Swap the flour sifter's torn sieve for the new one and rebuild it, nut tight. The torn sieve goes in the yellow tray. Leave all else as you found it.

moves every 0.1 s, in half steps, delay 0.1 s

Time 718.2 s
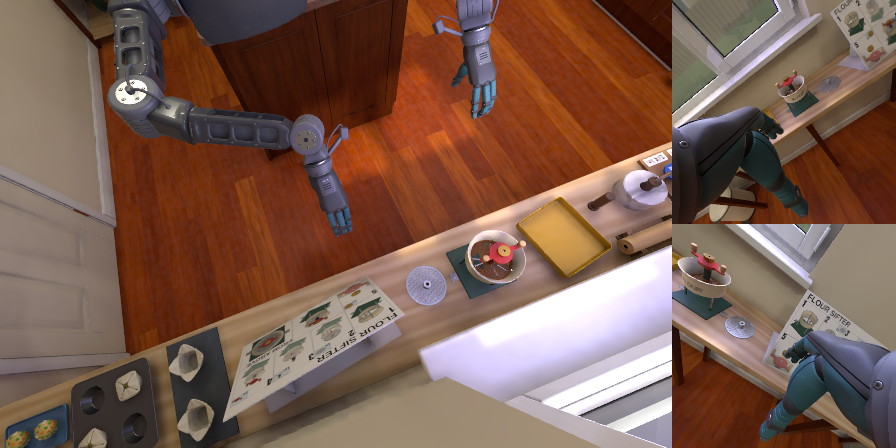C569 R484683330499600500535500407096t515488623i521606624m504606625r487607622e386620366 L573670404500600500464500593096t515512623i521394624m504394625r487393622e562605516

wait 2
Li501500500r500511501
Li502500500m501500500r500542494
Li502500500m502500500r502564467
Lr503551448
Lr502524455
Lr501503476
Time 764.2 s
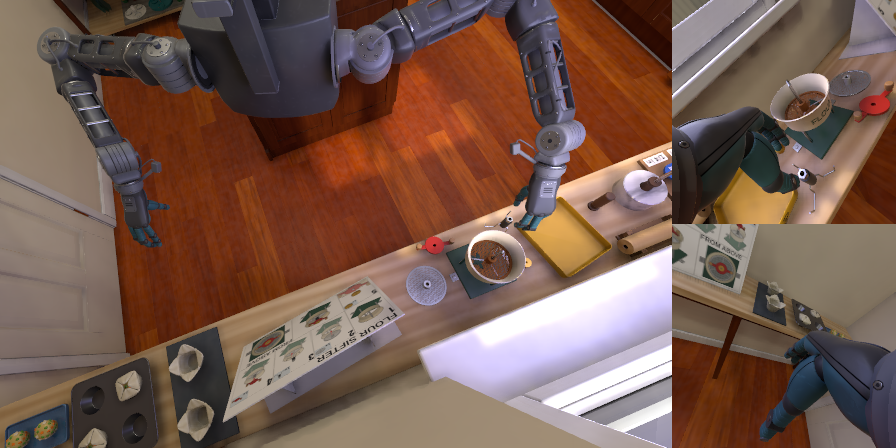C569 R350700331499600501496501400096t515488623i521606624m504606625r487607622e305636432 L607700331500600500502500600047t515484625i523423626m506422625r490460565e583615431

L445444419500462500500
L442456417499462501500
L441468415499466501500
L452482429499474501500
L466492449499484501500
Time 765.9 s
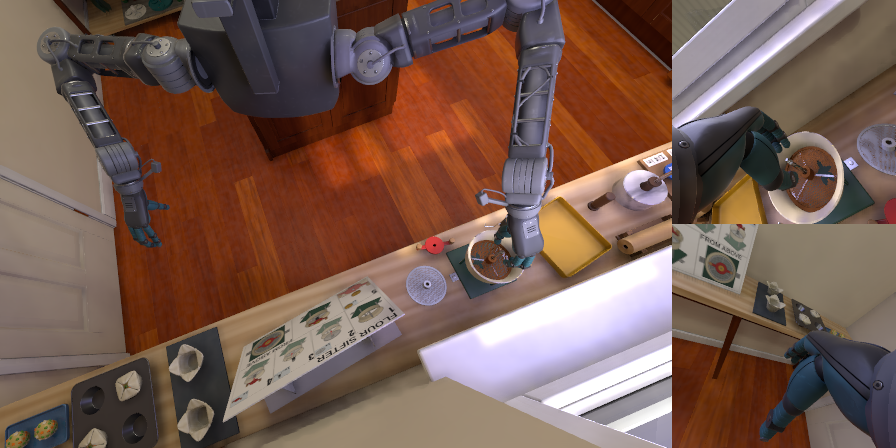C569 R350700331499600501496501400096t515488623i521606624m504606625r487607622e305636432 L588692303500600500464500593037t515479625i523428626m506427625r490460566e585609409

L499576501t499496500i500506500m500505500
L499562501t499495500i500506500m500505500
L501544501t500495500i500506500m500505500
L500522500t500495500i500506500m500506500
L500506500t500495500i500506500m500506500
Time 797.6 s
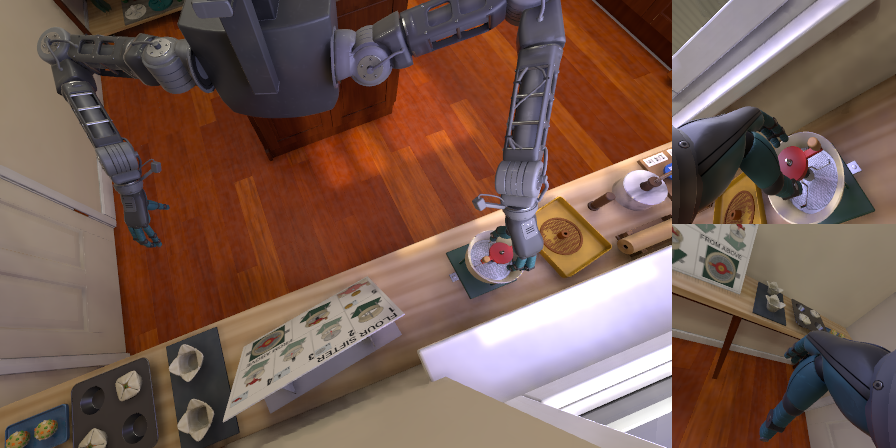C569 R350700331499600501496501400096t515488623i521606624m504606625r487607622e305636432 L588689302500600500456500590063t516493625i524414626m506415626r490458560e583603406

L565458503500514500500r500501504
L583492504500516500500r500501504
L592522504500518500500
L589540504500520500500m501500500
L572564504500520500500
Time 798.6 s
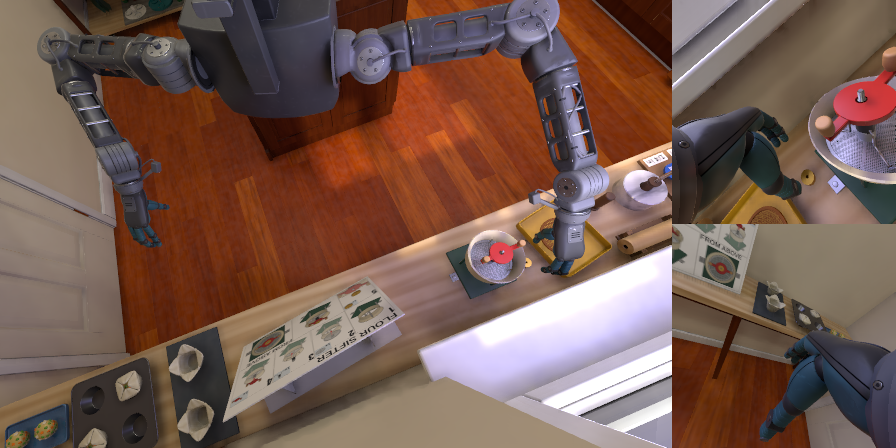C569 R350700331499600501496501400096t515488623i521606624m504606625r487607622e305636432 L618708304500600500486500599062t515492625i524414626m507415626r490459566e588622406

L504574501499512499500
L501552501
L501526499500502500500
hold
L500502500
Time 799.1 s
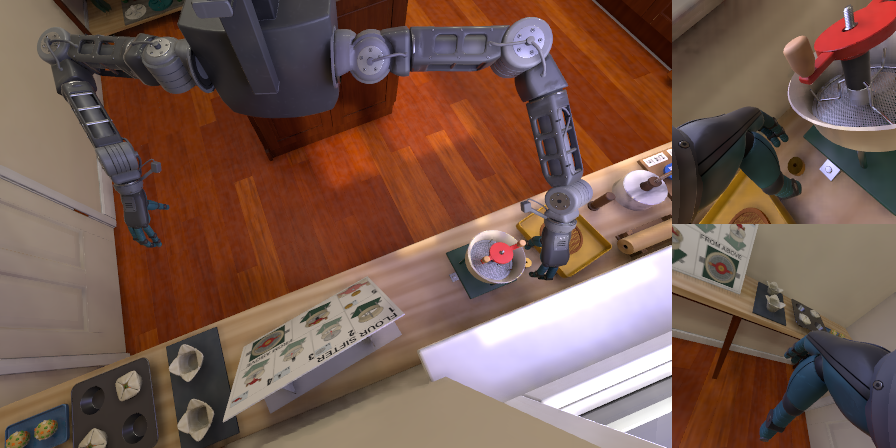C569 R350700331499600501496501400096t515488623i521606624m504606625r487607622e305636432 L619722304499600500493500600062t515492625i524414626m507415626r490459566e589632401

hold
hold
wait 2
L499516501t500496500i500504500m500505500
L500532503
L499540504t500496500i500504500m500505500
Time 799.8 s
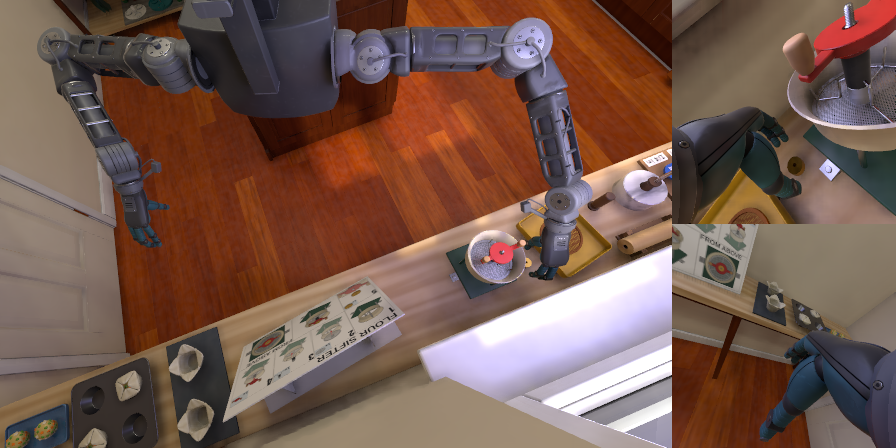C569 R350700331499600501496501400096t515488623i521606624m504606625r487607622e305636432 L620723304500600500493500600061t515491625i524415626m507415626r490459566e589633401

L500536503t500496500i500505500m500505500
L500522500t500496500i500505500m500506500
L500508500t500496500i500505500m500506500
Lt500496500i500506500m500506500
Lt500496500i500506500m500506500
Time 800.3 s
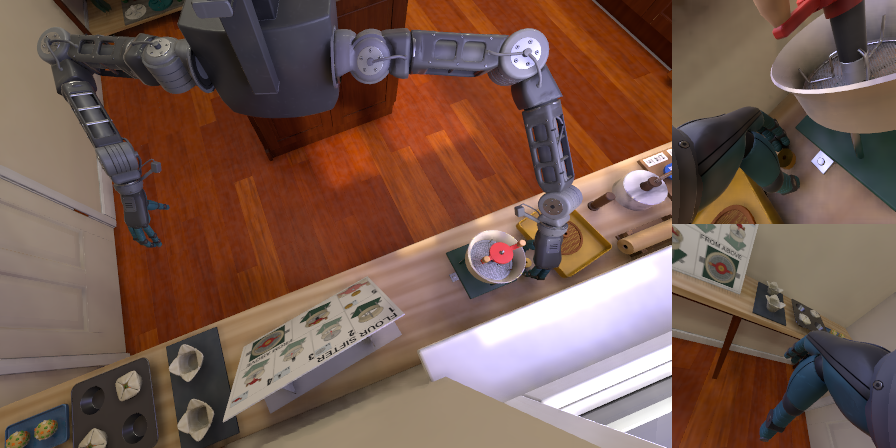C569 R350700331499600501496501400096t515488623i521606624m504606625r487607622e305636432 L619730304499600500493500600046t515485625i524423626m507425626r490459566e589636399

Lt500496500i500506500m500506500
Lt500495500i500506500m500506500
Lt500495500i500506500m500506500
Lt500495500i500506500m500506500
Lt500495500i500506500m500506500
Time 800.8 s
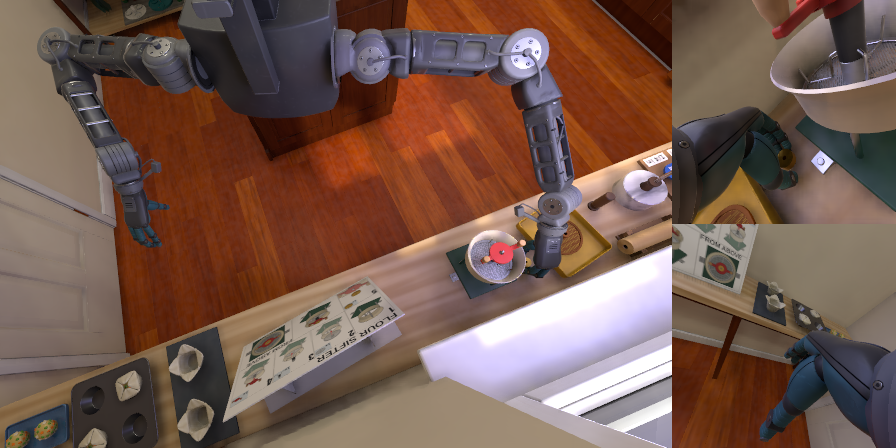C569 R350700331499600501496501400096t515488623i521606624m504606625r487607622e305636432 L619730304500600500493500600031t515478625i524432626m507434626r490459566e589636399

Lt500494500i500506500m500506500
Lt500499499i499507499m500501499
Lt500495499i499503499m500503498
Lt501489497i499504498m499505497r500500499
Lt501486497m499506498r500500497
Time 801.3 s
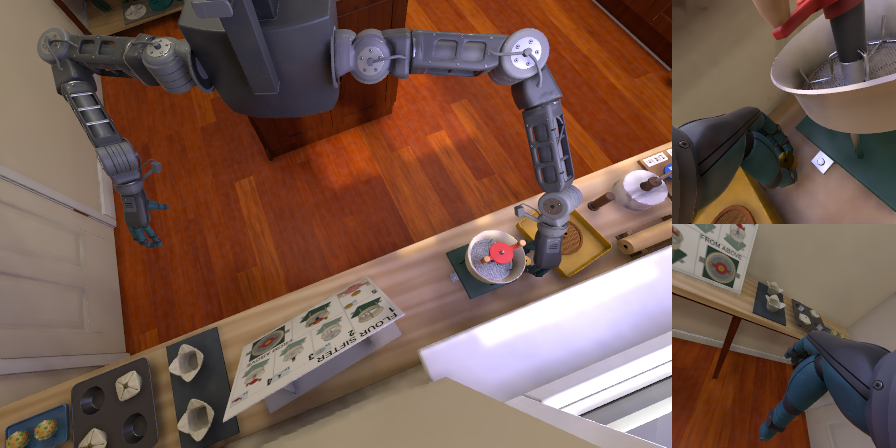C569 R350700331499600501496501400096t515488623i521606624m504606625r487607622e305636432 L619730305500600500493500600023t515476625i524438626m507438625r490459566e589636399

L501496499i499505498
L501476499r500500497
L500450500r500500497
L500420500
L500398500r500500497
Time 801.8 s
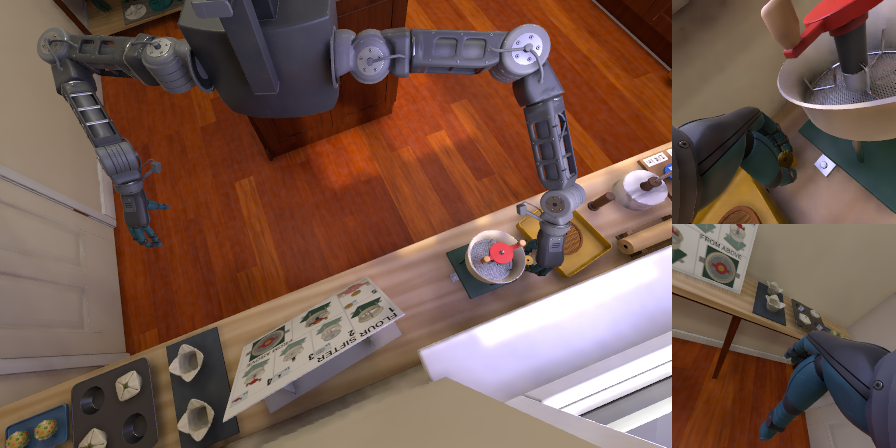C569 R350700331499600501496501400096t515488623i521606624m504606625r487607622e305636432 L619725304500600500493500600022t515475624i524438625m506438626r490459562e589634400

L497386497500498500500
L490386499500494500500t501486497i499506499m500507498r500499497
L476388499500484500500t501485496i499507498m500507497r500499497
L462394499500476500500t501484496i499508498m500508497
L438414497501472501500r500499498
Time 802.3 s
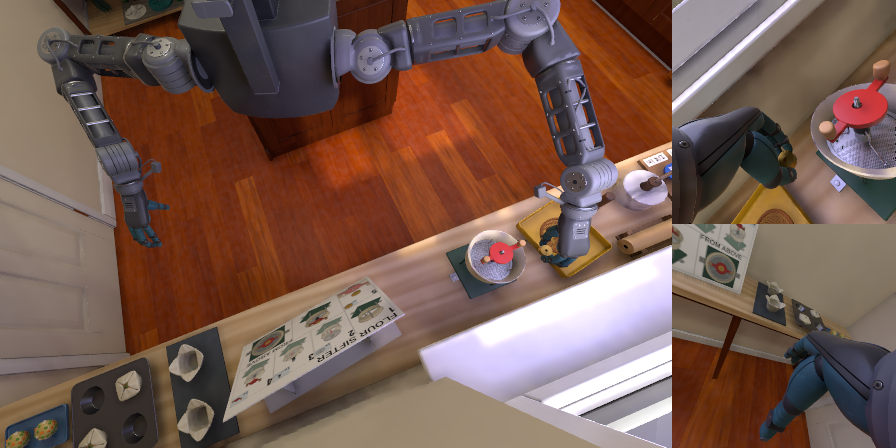C569 R350700331499600501496501400096t515488623i521606624m504606625r487607622e305636432 L617697304500600500488500599021t515474624i524438626m506438626r490458558e588619408

L417440496501472501500e472410503
L398470494500472500500r500499499e467412487
L395492494499476501500e469430477
L414508496500482503500
L443510497500488503500
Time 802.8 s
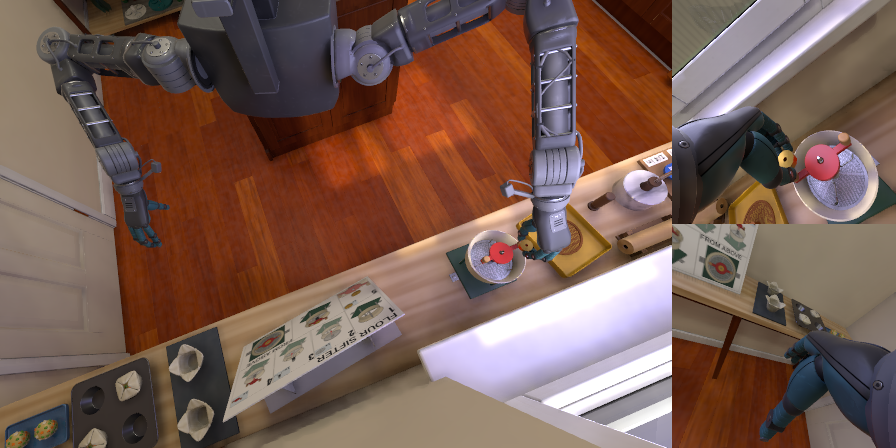C569 R350700331499600501496501400096t515488623i521606624m504606625r487607622e305636432 L595684303501600500465500594021t515474624i524438626m506438626r490457555e581597408

L473508499
L492504500
Lt501489498i499505499m500506498
hold
Li498506498
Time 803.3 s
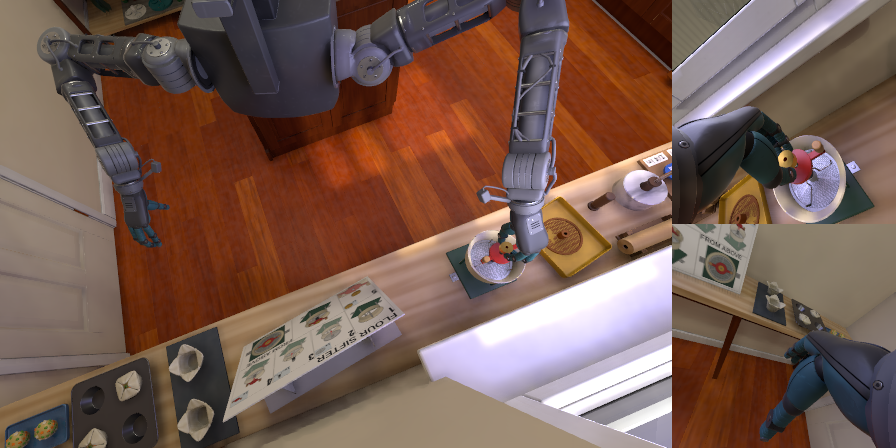C569 R350700331499600501496501400096t515488623i521606624m504606625r487607622e305636432 L588686303500600500460500592021t515474624i524438626m506438626r490457555e580596406

hold
hold
L501508496
L503516494
L501520496
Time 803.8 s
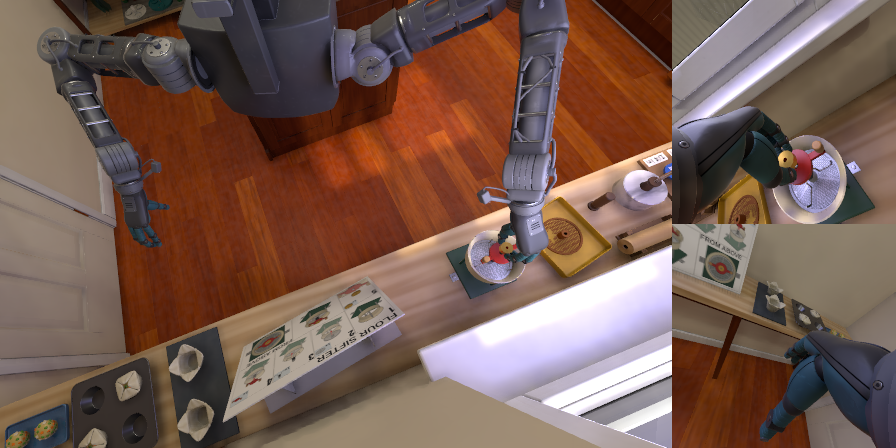C569 R350700331499600501496501400096t515488623i521606624m504606625r487607622e305636432 L588687302500600500460500592022t515475625i523438626m506438626r490457555e580596406

L501518499
L500512500
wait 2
L500502500t501491498i500504499m500504498
L500504500t500497500i500501500m500501500
L500502500t500501500i500499500m500499500
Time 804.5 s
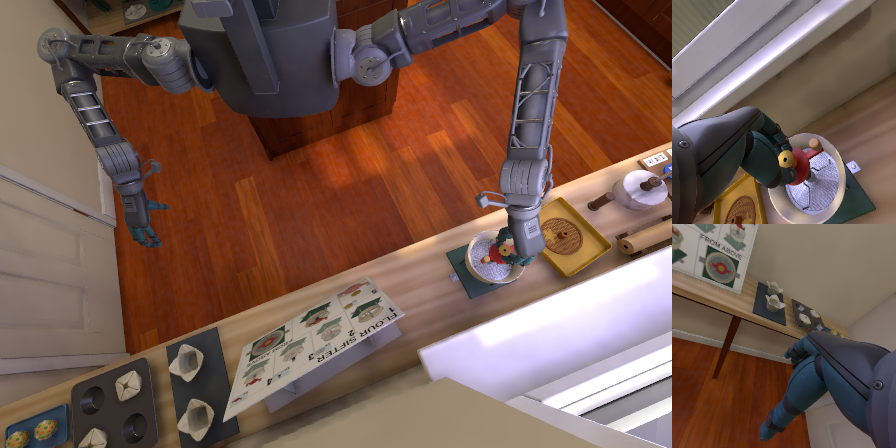C569 R350700331499600501496501400096t515488623i521606624m504606625r487607622e305636432 L588690302500600500460500592022t515475625i524438626m506438626r490457555e581599404

L501500499t500503500i499497500m500497500
L506500489t500505500i500495500m500495500
L511498480t500510499i500487499m500485499r500502505
L521498482t500509499i500489500m500488500r500501505
L528498489i500493500m500493500r500501505
L528498486t499498499m500499500r500501506
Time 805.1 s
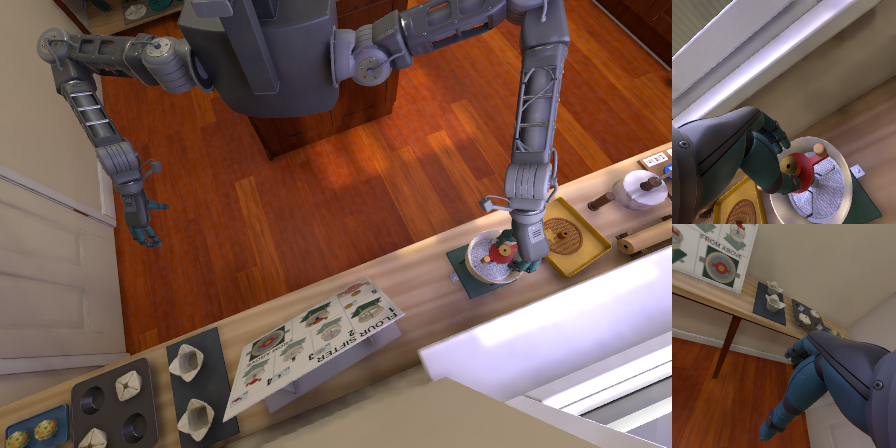C569 R350700331499600501496501400096t515488623i521606624m504606625r487607622e305636432 L590690299499600500460500592048t516489625i524426625m506426625r490459559e582601403

L523500475t500495500e506518483
L506500460t501493500r500501504
L486500455t502492500
L463498469t506490500
L446500492t510492501
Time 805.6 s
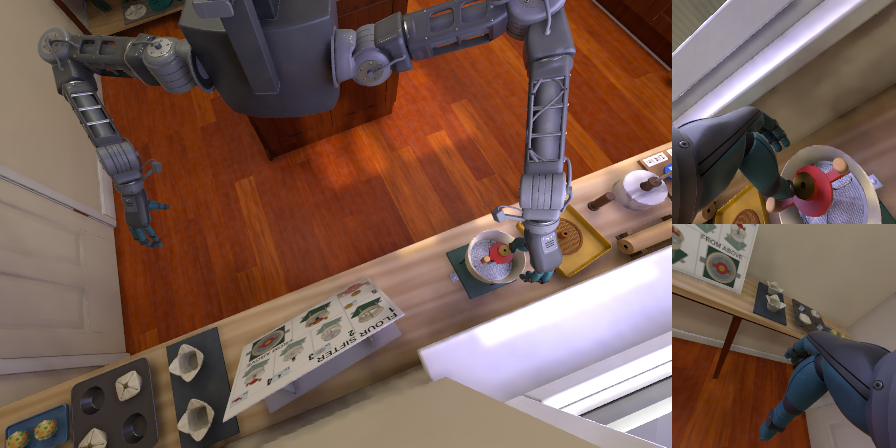C569 R350701331500600501496501400096t515488623i521606624m504606625r487607622e305636432 L594690293500600501460500592049t508488623i524425626m506425626r490460565e584607399

L452502523t510499501
L476506544t506503501
L507500541t500503501
L525500528t498503501
L534500514t494503500
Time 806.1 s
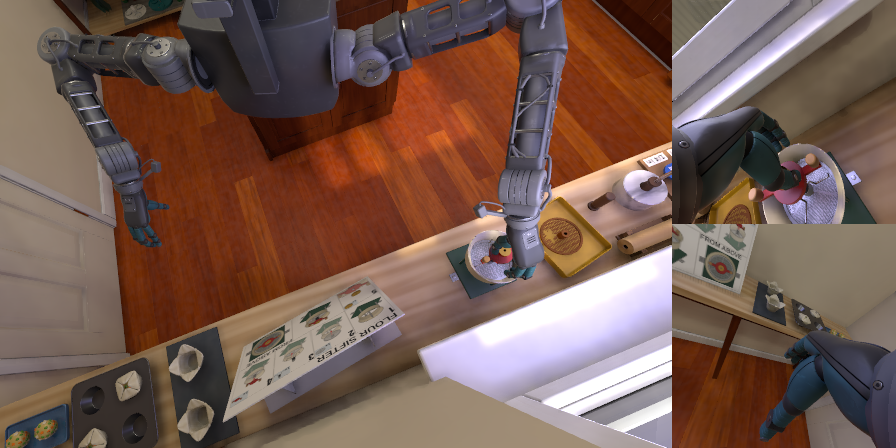C569 R350700331499600501496501400096t515488623i521606624m504606625r487607622e305636432 L587690297500600500460500592041t521480624i524425626m506425626r490460566e582602401

L537500503501500499500t491501500
L537498489t490497499
L528498472t492492499
L508498458t496491499
L486500455t500492500e510532473
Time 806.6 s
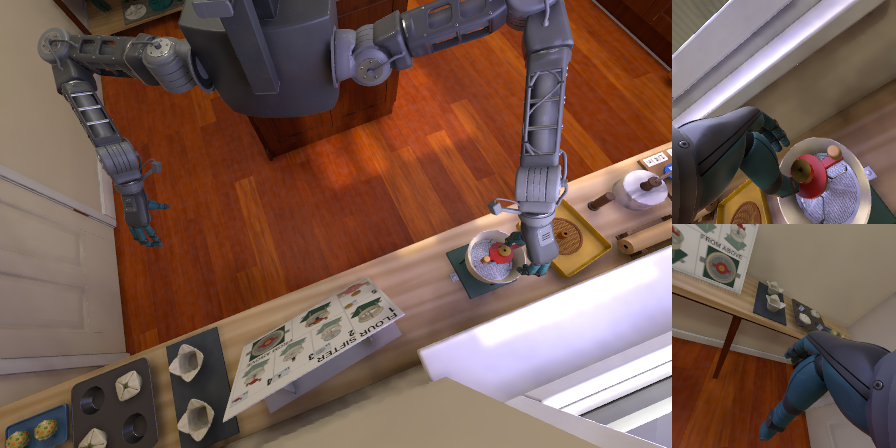C569 R350700331500600501496501400096t515488623i521606624m504606625r487607622e305636432 L595690296500600500460500591046t510486624i524425626m506425626r490460566e584606400

L463500472t503495500
L449502494t506498500
L458502523t506502501
L479504544t505505501
L507502544t502507501
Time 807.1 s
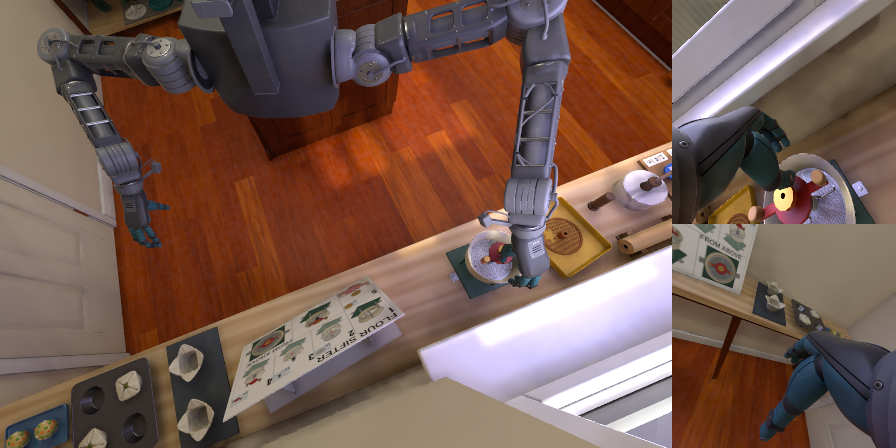C569 R350700331499600501496501400096t515488623i521606624m504606625r487607622e305636432 L587689292500600500460500592036t514475623i524425626m506425626r490460566e584606398

L525504534t499509501
L537502517t495509501
L538500504t492505500
L535498487t491499499
L527498473t492495499
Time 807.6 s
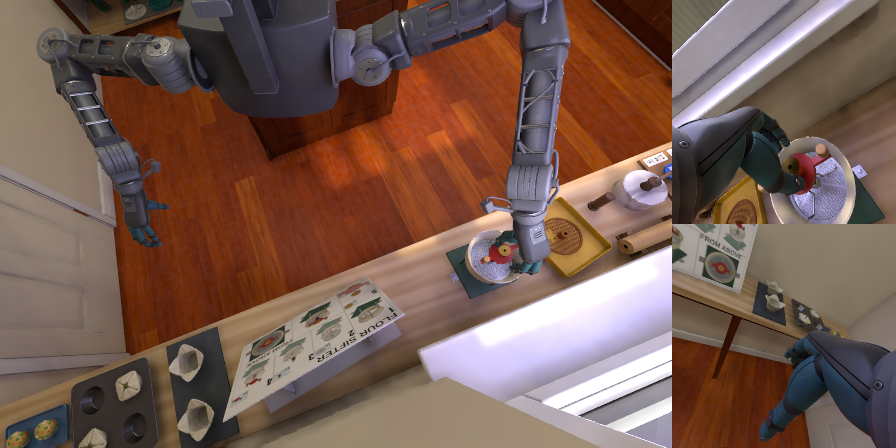C569 R350700331499600501496501400096t515488623i521606624m504606625r487607622e305636432 L591690299500600500459499591051t519491625i524425626m506425626r490460566e582601403

L507500459t496493499
L489500455t500492500
L465500470t504493500e504518482
L450500493t508495501
L455500520t511499501
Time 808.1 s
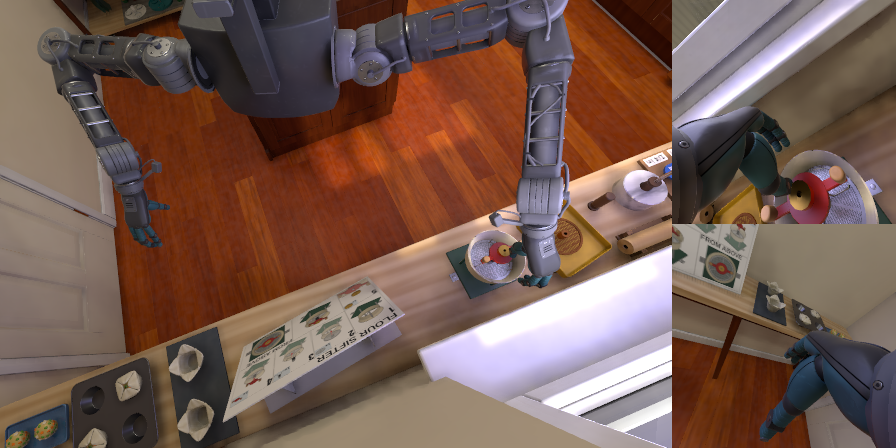C569 R350700331500600501496501400096t515488623i521606624m504606625r487607622e305636432 L592690291500600501460500592041t505481623i524425626m506425626r490460566e585609398

L475502542t509505502
L504502547t505507501
L526502534t501507501
L535500516t497507501
L537500503t493504500
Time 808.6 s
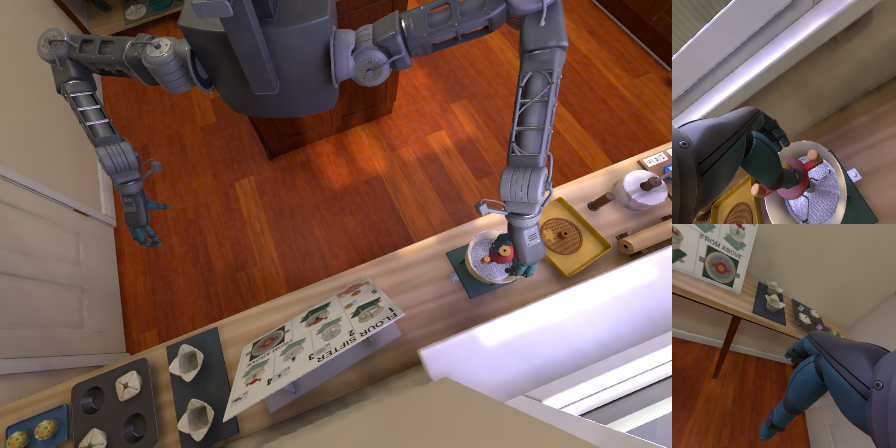C569 R350700331499600501496501400096t515488623i521606624m504606625r487607622e305636432 L588690298500600500460500592042t523482624i524425626m506425626r490460566e582602402

L535500487t491499500
L528500475t491494499
L510498459t494490499
L490498453t498488499e510534473
L465498467t504488500
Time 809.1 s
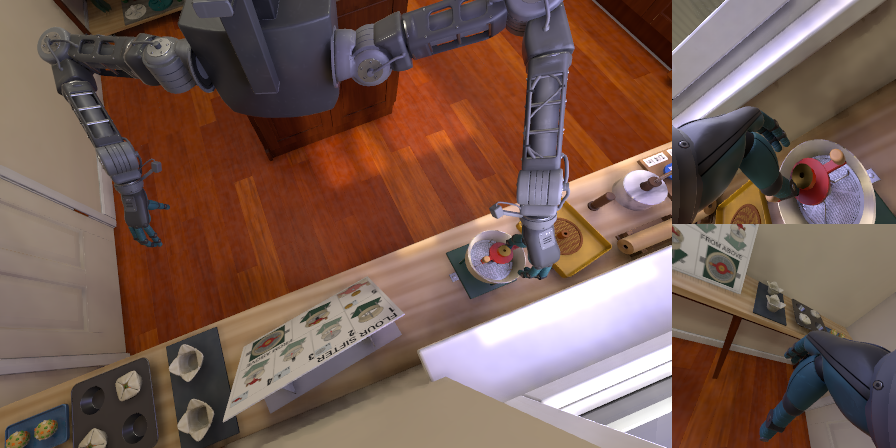C569 R350700331499600501496501400096t515488623i521606624m504606625r487607622e305636432 L595690295500600501460499591051t509491624i524425626m506425626r490460566e584606400

L448498490t508491500
L453502521t509498501
L479504544t507503501
L509502542t503506501
L527502532t499509501
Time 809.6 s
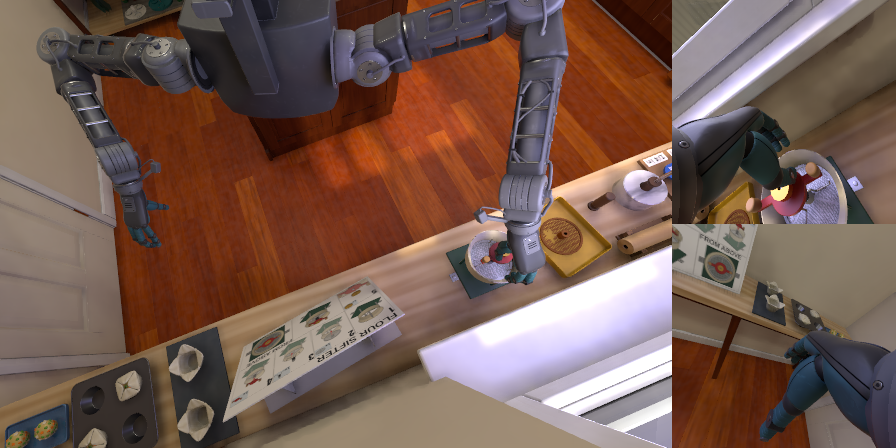C569 R350700331499600501496501400096t515488623i521606624m504606625r487607622e305636432 L586690295500600500460500592035t518474623i524425626m506425626r490460566e583604400

L534500517t494509501
L540500506t490506500
L538500487t489500500
L528498472t491495499
L507498459t496493500
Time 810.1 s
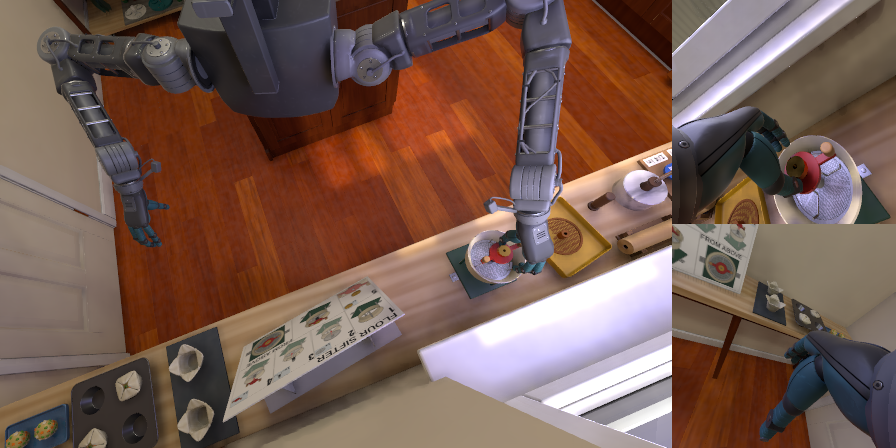C569 R350700331499600501496501400096t515488623i521606624m504606625r487607622e305636432 L593690299500600501459499591050t515490625i524425626m506425626r490460566e583603402

L487500456t500493500
L466502472t503494500e504518479
L450500493t507495500
L455500520t511500501
L476504544t509505501
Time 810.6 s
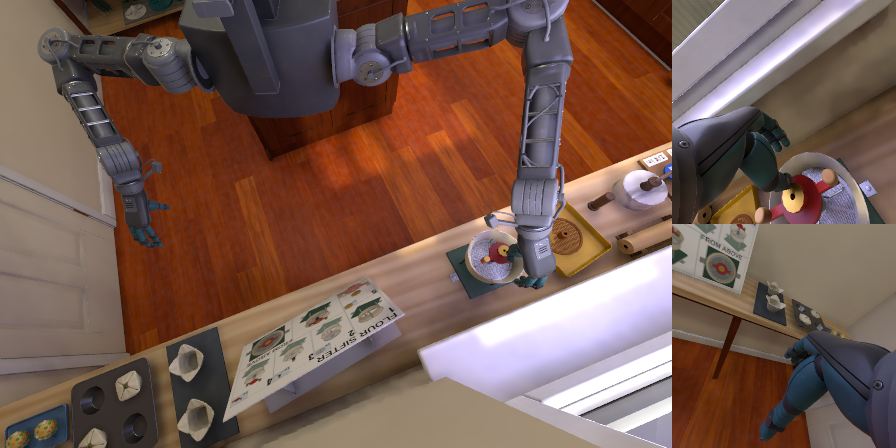C569 R350700331499600501496501400096t515488623i521606624m504606625r487607622e305636432 L589690291500600500460500592037t508476623i524425626m506425626r490460566e584608398

L506504545t505507501
L524502538t500508501
L517500531t496506501
L501500533t493504500
L496500521t494500500
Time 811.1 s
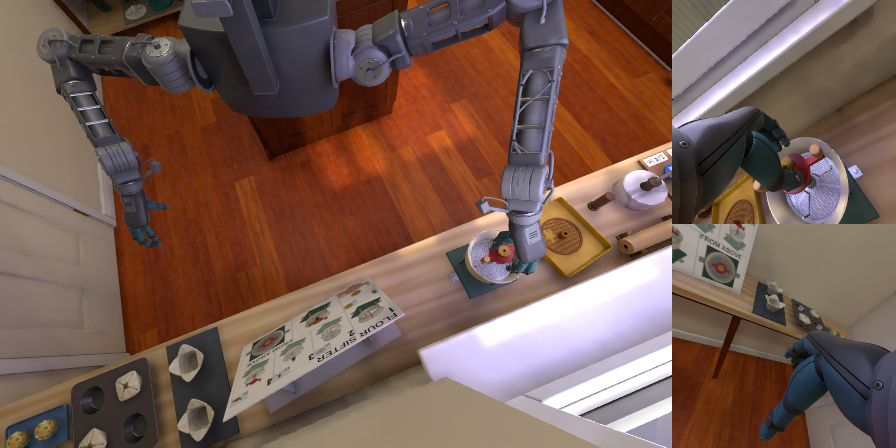C569 R350700331499600501496501400096t515488623i521606624m504606625r487607622e305636432 L588690300500600500460500591045t520484625i524425626m506425626r490460566e582600403

L494500508t497498500
Lt499497500
hold
hold
hold
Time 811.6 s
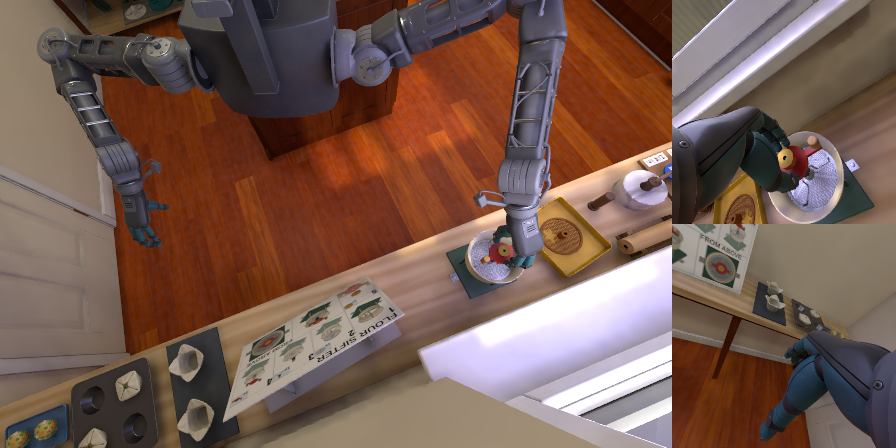C569 R350700331499600501496501400096t515488623i521606624m504606625r487607622e305636432 L588690303500600500460500591043t515483625i524425626m506425626r490460566e581598405

L508500486
L516500473
L523500477
L527500487
L528500483t500494500
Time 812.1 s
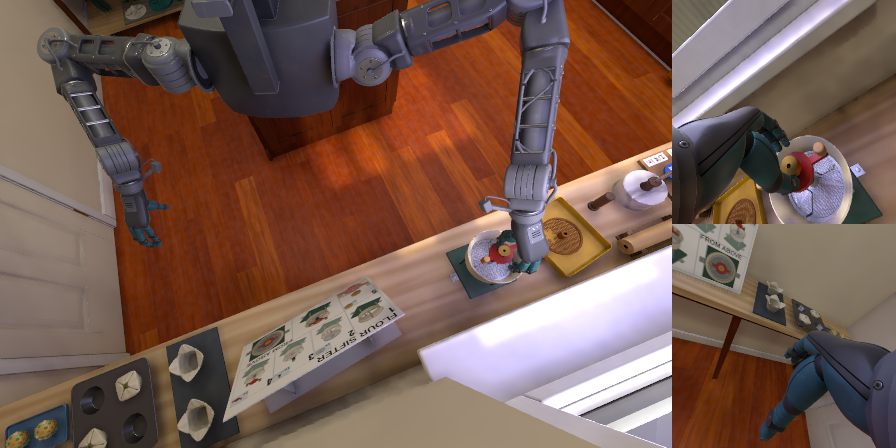C569 R350700331499600501496501400096t515488623i521606624m504606625r487607622e305636432 L590691299500600501460499592048t515487625i524425626m506425626r490460566e582601403

L525498472t500491499
L508498458t501489499
L487498453t503489499e510534473
L465500470t505493500
L452500494t504498500
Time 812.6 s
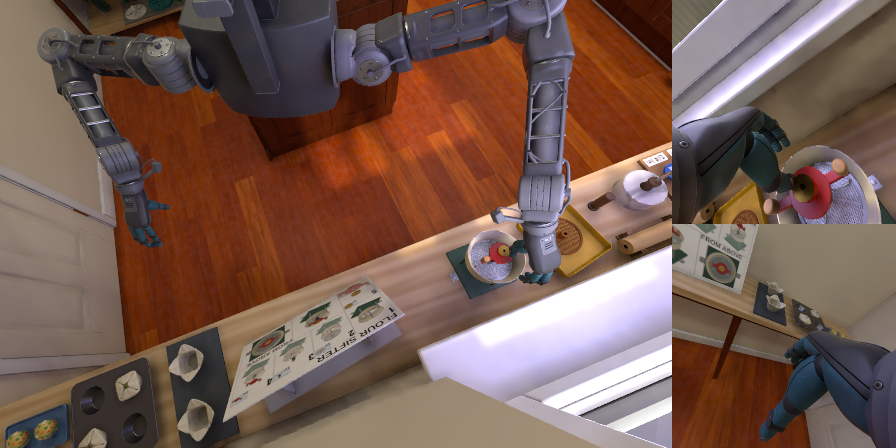C569 R350700331499600501496501400096t515488623i521606624m504606625r487607622e305636432 L593690291500600500460499592039t514478624i524425626m506425626r490460566e585609398

L460500523t502503501
L483500542t500505501
L509500542
L525500531t496506500
L537500517t493505500
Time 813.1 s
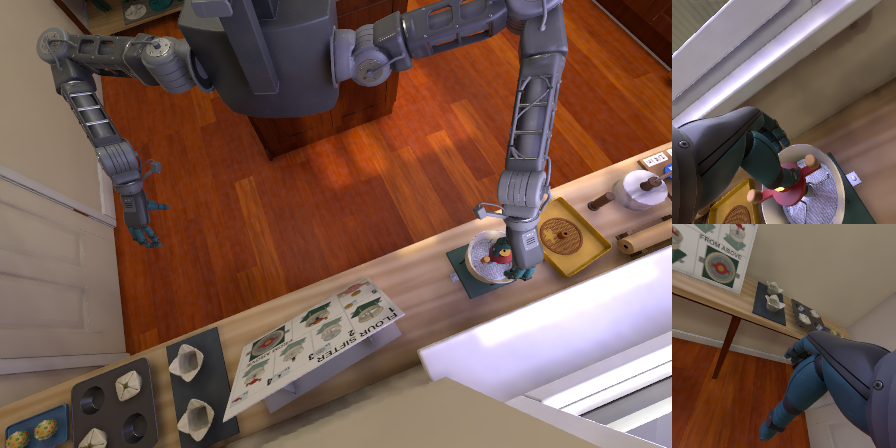C569 R350700331499600501496501400096t515488623i521606624m504606625r487607622e305636432 L586690297500600500460500591039t521478625i524425626m506425626r490460566e583603401

L541500504t490503499
L538498487t490497499
L530498473t493492499
L523500469t498492499
L521500479t500494500
